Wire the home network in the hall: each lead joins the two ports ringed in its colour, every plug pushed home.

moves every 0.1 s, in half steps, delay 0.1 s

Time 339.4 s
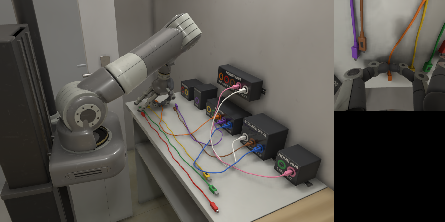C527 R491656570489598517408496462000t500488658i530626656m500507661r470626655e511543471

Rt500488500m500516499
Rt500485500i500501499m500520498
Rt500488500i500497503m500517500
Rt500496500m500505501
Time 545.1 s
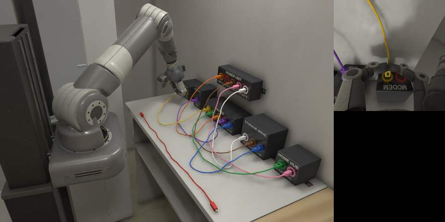C527 R516648588522596515454496589000t500486658i530626656m500508660r470626656e487537491

R507498503
R513498506
R515498505
R517498506
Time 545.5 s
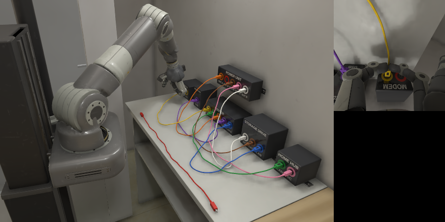C527 R517648589521597515454496589000t500486658i530626656m500508660r470626656e487538491

R519498506
R519498506
hold
hold
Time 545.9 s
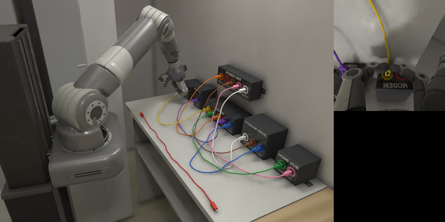C527 R518648589521597515454497589000t500485658i530626656m500508660r470626656e487539491

R518498504
R520498505
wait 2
R511498500t500494500i500499501m500512500r500499501
R502498496t500492500m500514500
R500498496t500491500m500514500
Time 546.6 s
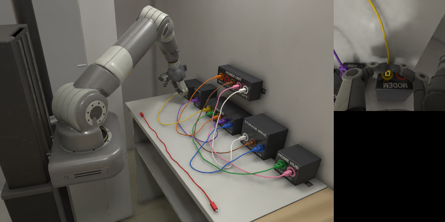C527 R518648589522596515454496589004t500484657i530626656m500512659r470626656e487538491

R502500496t500492501m500504501
Rt500498500m500499500
Rt500501500
R496498500t500502500
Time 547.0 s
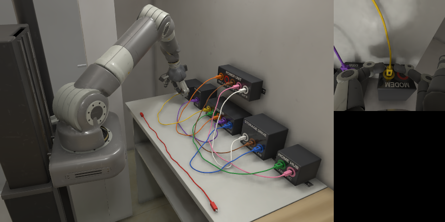C527 R518648589522596515454496589019t500477658i530625656m500520660r470625657e487538491

Rt500502500m500499500
R497488497
R494466493
R480448480
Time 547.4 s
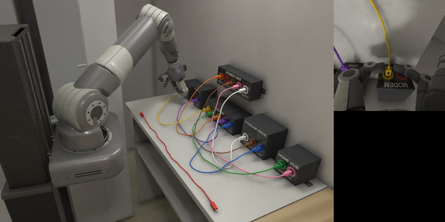C527 R517646588522596515454497589016t500479658i530625656m500519660r470625657e487535490

R459442460
R444452440
R437468426
R437480417e477430444
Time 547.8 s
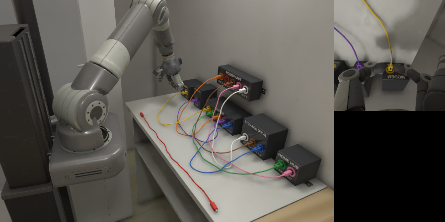C527 R508635578522596516454496588016t500479657i530625656m500519660r470625657e482519480

R442484410e478434442
R457488401
R474492396
R493494394
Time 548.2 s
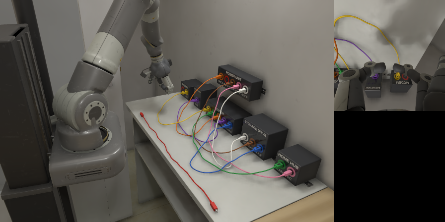C527 R496632558522596516453496588016t500479657i530625656m500519660r470625657e476505466

R509494392
R521496391
R523496392
R524496394
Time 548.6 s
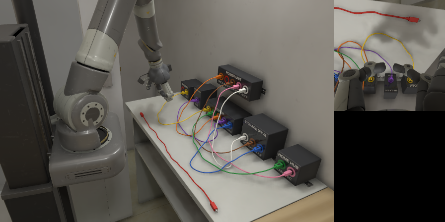C527 R499631534522596516454496588016t500479657i530625656m500519660r470625657e471495450

R525498395
R532498396
R536498396
R539498399
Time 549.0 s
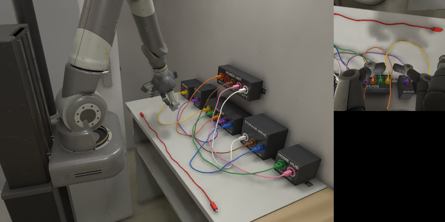C527 R505630510522596516453496588016t500479657i530625656m500519660r470625657e465489436

R543496401
R547496401
R546498402
R546498402
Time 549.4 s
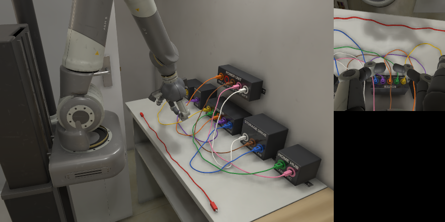C527 R515630488522596516454496588016t500479657i530625656m500519660r470625657e460487426

R546496402
R543496399
R542498398498502499500
R535500397498518499500
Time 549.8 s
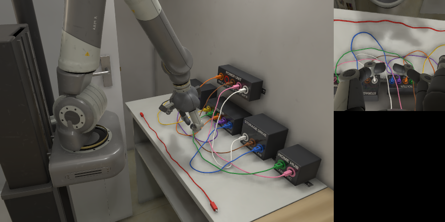C527 R525629466522596516454496589016t500479657i530625656m500519660r470625657e457486420

R527500396497544501500
R518500401498562504500
R515500408498572504500
R513502414498576504500
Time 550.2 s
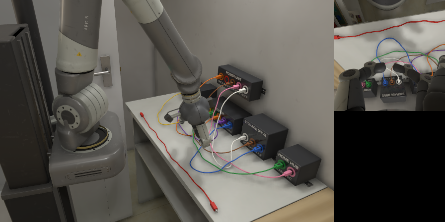C527 R530630443524597508488495599016t500479657i530625656m500519660r470625657e455485419

R510502419498576504500
R509502421499576502500
R509504421499578502500
R510514419499576502500
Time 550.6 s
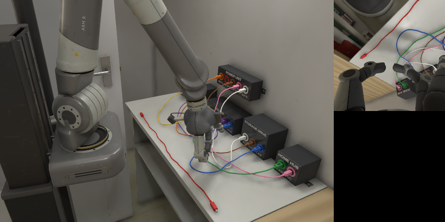C527 R533630425522597495545495589016t500479657i530625656m500519660r470625657e458486417

R513530418499576502500
R510542424499568502500
R508550438499554502500
R503548455500536500500e558522482
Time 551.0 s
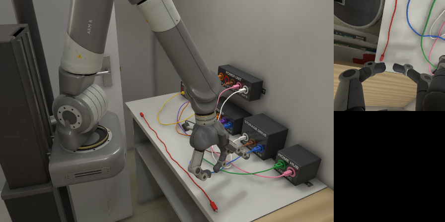C527 R534638407514598486585495553016t500479657i530625656m500519660r470625657e471489413

R502538470498518499500
R502524481498506499500
R501514492
hold
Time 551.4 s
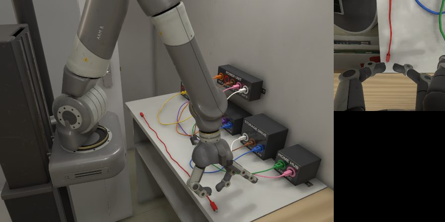C527 R535645401512598484591496541016t500479657i530625656m500519660r470625657e478492411

R500502500
hold
R500500500500502500500
hold
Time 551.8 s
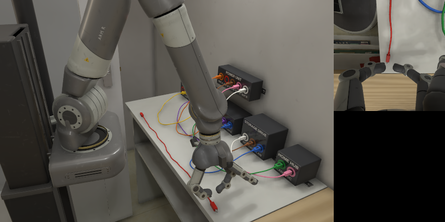C527 R535646401512598484591496541016t500479657i530625656m500519660r470625657e478492411

hold
R498518505500506500500
R496538514500512500500
R496546518500510500500
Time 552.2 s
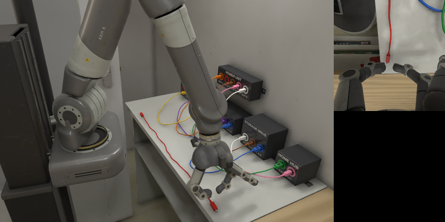C527 R535649402511598484593496538016t500479657i530625656m500519660r470625657e482494413

R494542517
R493532510498502499500
R498522504
R500510500
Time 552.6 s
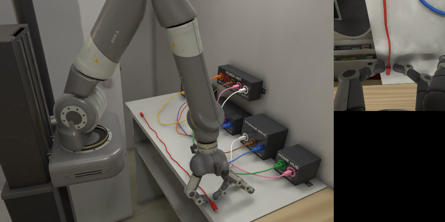C527 R534657405511598482594496534016t500479657i530625656m500519660r470625657e490498418

hold
Rt500499501
hold
Rt500503501m500496500
R500502500t500504501m500495500
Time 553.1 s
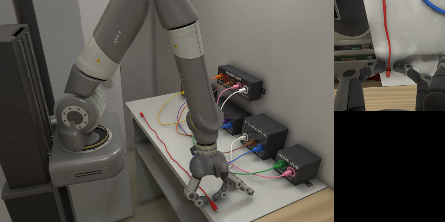C527 R534658405511598482594496534015t500480657i530625656m500518660r470625657e490498418

Rm500495500
Rt500504500m500495500
Rm500495500
Rt500503500m500495500
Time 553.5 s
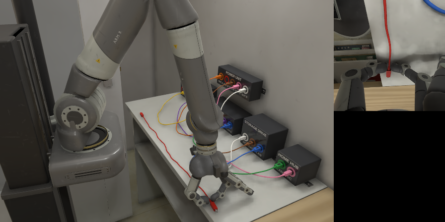C527 R533658405511598482594496534004t500484657i530625656m500511660r470625657e490498419

Rt500503501m500495500
Rt500503501
Rt500502499i500499501m500495497r500499501
Rt500502499i500496503m500494497r500498502
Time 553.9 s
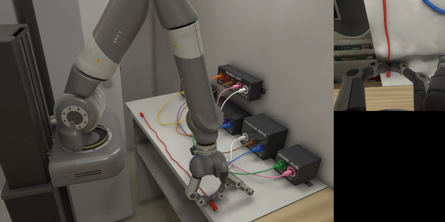C527 R533658405511598482594496534000t500486658i530625657m500509660r470625657e490498419

Ri500495504r500497503
Ri500495504
Ri500497503r500498502
hold
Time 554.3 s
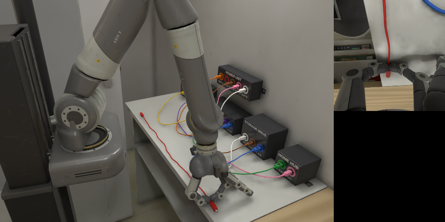C527 R533658405511598482594496534000t500486657i530620660m500508660r470622659e490498419

hold
Ri500508492r500504496
Ri500509491
Ri500509491r500505495
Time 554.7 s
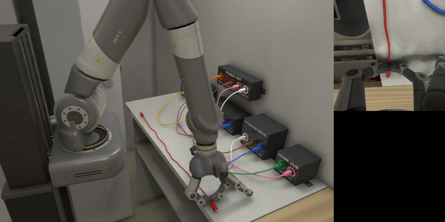C527 R533658405511598483594495534000t500486657i530625656m500508660r470622659e490498419

Ri500503497r500505495
Ri500499502
hold
hold
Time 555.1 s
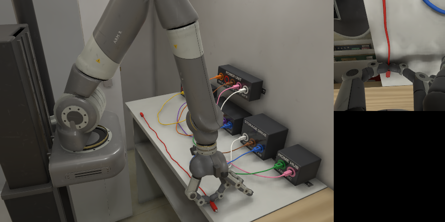C527 R533658405511598482594496534000t500486657i530628654m500508660r470623658e490498419

hold
hold
R501480503
R502456510
R506434520i500499501
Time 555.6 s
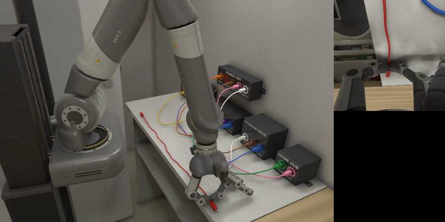C527 R534655405511598482594496534000t500486658i530627655m500508660r470623658e485495417

R511422529502496501500
R517416536502488501500
R518416543500478500500
R519420550500470500500
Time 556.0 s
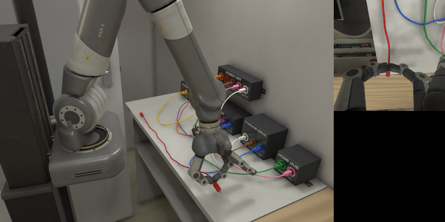C527 R536637412513598484591495540000t500486658i530626656m500508660r470623658e469488416

R521424556499466502500
R519426559501462503500
R519430565502458501500
R519434570500456500500
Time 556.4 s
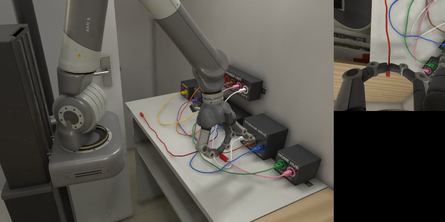C527 R541620425516598487577496564000t500486658i530626656m500508660r470623658e457486419

R517438574499454502500
R515440575501452503500
R512442576502452501500
R508448578500452500500
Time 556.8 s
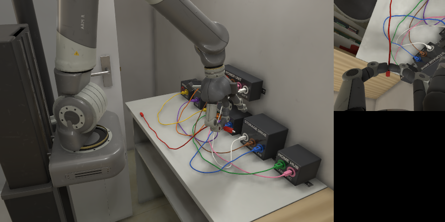C527 R544606442519598494549496587000t500486658i530626656m500508660r470623658e451485421

R502454582500450500500
R496462586500450500500
R488466589502452501500
R483472591502454501500
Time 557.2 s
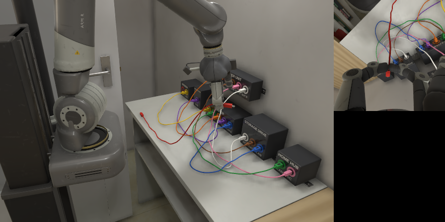C527 R544596460520598501513497599000t500486658i530626656m500508660r470623658e450485422

R482478593500454500500
R482484593500458500500
R482492593499462502500
R482504593500464500500
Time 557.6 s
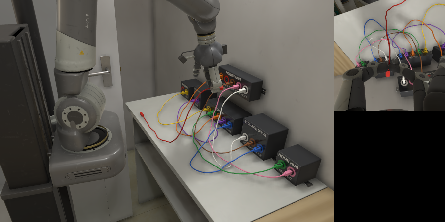C527 R540592481519598507479497598000t500486658i530626656m500508660r470623658e454485424

R483514596502468501500
R485522592502476501500
R490532590502484501500e565518521
R504536588
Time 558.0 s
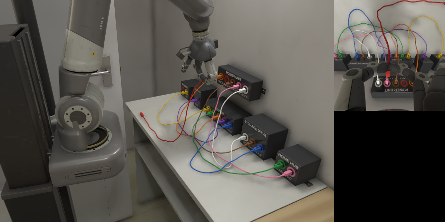C527 R536595502516598510458497591000t500486658i530626656m500508660r470623658e467488429

R522536582
R533532568
R541526549501500498500
R539518531
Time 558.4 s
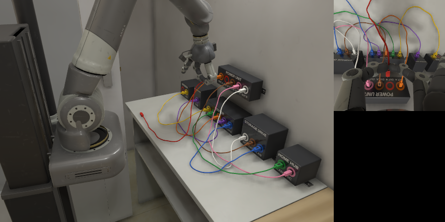C527 R541603519515598510456497590000t500486658i530626656m500508660r470623658e482496437

R529512518
R518506508
R509502504
hold
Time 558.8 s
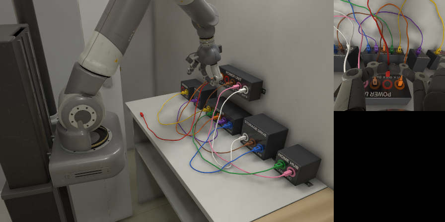C527 R547606523516598511456497590000t500486658i530626656m500508660r470623658e486499440

hold
hold
R516500507505500494500
R530500516508500488500
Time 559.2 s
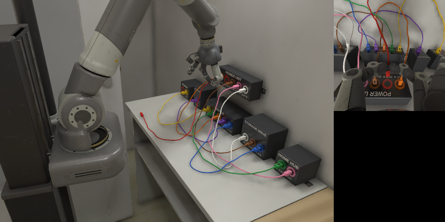C527 R547606524517598512456497590000t500486658i530626656m500508660r470623658e486499440

R530502516504502491500
R526500512
R520500509501500498500
R513500506
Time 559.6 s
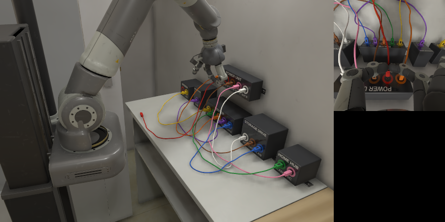C527 R554606527522597514457497590000t500486658i530626656m500508660r470623658e489500441

R508498506
R508498506501498498500
R511500505501496498500
R514500504500496500500
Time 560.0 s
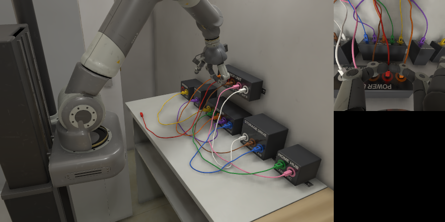C527 R555606528522596514456497590000t500486658i530626656m500508660r470623658e490501442

R515498505500496500500
R516498507502496501500
R516498507
R515498507501498498500
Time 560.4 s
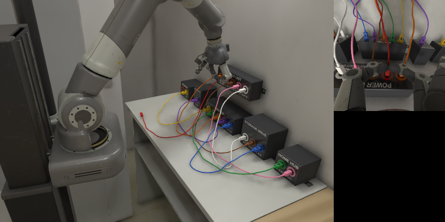C527 R557606529521596515454496589000t500485658i530626656m500508660r470623658e491503442

R515498507
hold
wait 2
R507498503500498500500t500494500i500499501m500512500r500503497
R500498500t500493500m500514500
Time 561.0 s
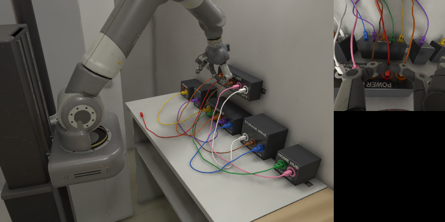C527 R557606529522596515454496588000t500485658i530626656m500508660r470623658e491502442

R498498499t500492500m500514500
Rt500493500m500504500
Rt500498500m500499500
Rt500501500
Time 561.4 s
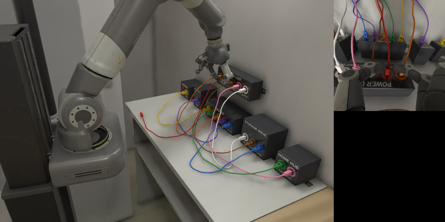C527 R557605529522596516453496588020t500477658i530625657m500521660r470623658e491502442

hold
hold
Rt500501500
R498500499
hold
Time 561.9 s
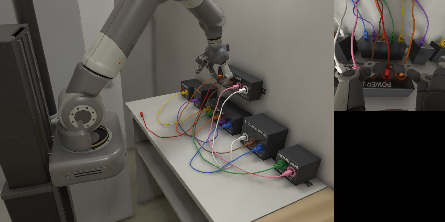C527 R557605529522596516453496588017t500479658i530625657m500519660r470623658e491502442

hold
hold
R495478498
R484456497
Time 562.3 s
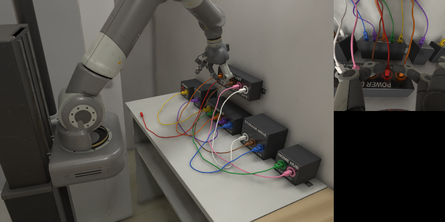C527 R557604529522596516453496588016t500479658i530625657m500519660r470623659e490501441

R454452504
R426462513500498500500
R405480521500486500500
R397496524499474502500
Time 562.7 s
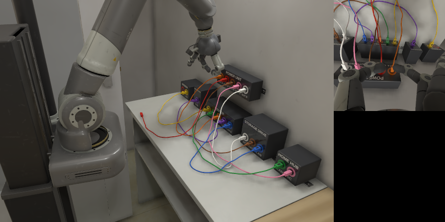C527 R542596531521596517449496586016t500479658i530625657m500519660r470623659e480495439

R399510525497464501500
R399520525497456501500
R401532521498450504500
R405544516498446504500
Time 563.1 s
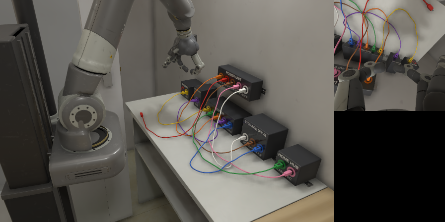C527 R519600536514597521424497565016t500479658i530625657m500519660r470623659e475493438

R412554515498442504500
R412560515498440504500
R415564512498442504500
R417564513497442501500e544528520
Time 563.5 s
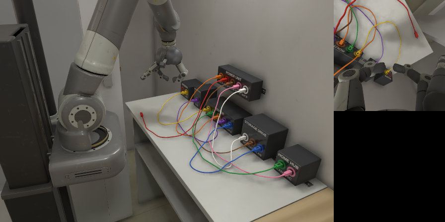C527 R499613540502597523403496525016t500479658i530625657m500519660r470623659e480496440

R418566511497444501500e545532527
R421570510499448502500
R424574507499454502500
R431576506497460501500
